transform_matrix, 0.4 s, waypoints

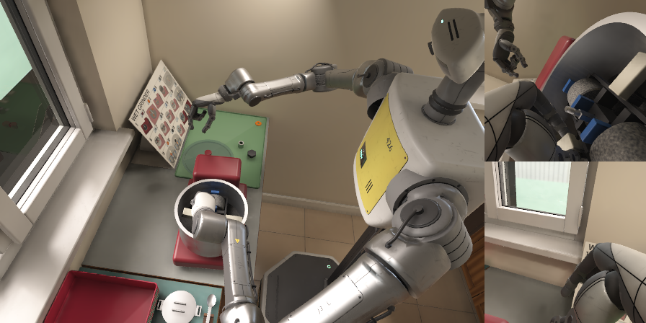R 632 -297 273, 15 50 -85, 98 0 18, 16, tips 15 28 135, 17 73 135, 7 47 80, -11 43 71. L 570 14 184, 38 -14 -91, 2 99 -15, 8, tips 16 -33 134, 17 -67 135, 7 -48 68, -11 -47 60. Base. Camera 433 551 1101, 2 -65 -76, -99 -12 8
right matrix: -0.092 0.984 0.152 0.632 0.864 0.002 0.504 -0.297 0.496 0.178 -0.850 0.273; gripper: 0.016; thumb: 0.015 0.028 0.135; index: 0.017 0.073 0.135; middle: 0.007 0.047 0.080; ring: -0.011 0.043 0.071
left matrix: -0.925 0.019 0.381 0.570 -0.039 0.989 -0.145 0.014 -0.379 -0.149 -0.913 0.184; gripper: 0.008; thumb: 0.016 -0.033 0.134; index: 0.017 -0.067 0.135; middle: 0.007 -0.048 0.068; ring: -0.011 -0.047 0.060
base: 0.000 0.000 0.000

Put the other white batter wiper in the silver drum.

right matrix: -0.082 0.986 0.147 0.632 0.858 -0.005 0.513 -0.297 0.507 0.168 -0.846 0.273; gripper: 0.017; middle: 0.007 0.048 0.080
left matrix: -0.961 -0.008 0.276 0.575 -0.019 0.999 -0.037 0.008 -0.275 -0.041 -0.960 0.177; gripper: 0.000; thumb: 0.019 -0.062 0.122; index: 0.022 -0.038 0.123; ring: -0.012 -0.046 0.060
